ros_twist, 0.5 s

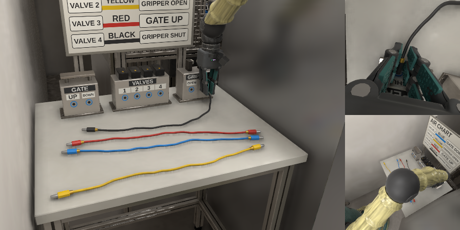R 684 -665 62, 0 1 -100, 68 73 1, 13. Base. Camera 312 386 511, 39 -80 -45, -89 -45 3

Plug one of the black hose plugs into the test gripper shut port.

twist: {linear: {x: -0.001, y: 0.000, z: 0.001}, angular: {x: -0.01, y: 0.01, z: 0.01}}
gripper: {position: 0.030}
cmd_vel: {linear: {x: 0.000, y: 0.000}, angular: {z: 0.000}}
